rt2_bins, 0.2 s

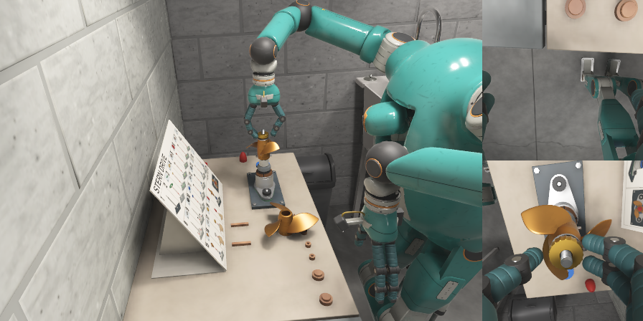R 439 -155 1006, 2 1 -100, 100 -5 2, 36, tips 0 -27 145, 12 26 147, -12 27 146. L 276 307 907, 0 0 -100, 0 -100 0, 126, tips 0 75 145, 12 -74 147, -12 -74 147. Base. Camera 535 842 1453, -2 -88 -47, -100 5 -5

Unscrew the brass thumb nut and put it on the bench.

0 128 129 128 128 129 38 181 128 128 128 128 128 128 128 128 128 128 128 128 128 128 128 0 128 128 128 128 128 128 128 128 128 128 128 128
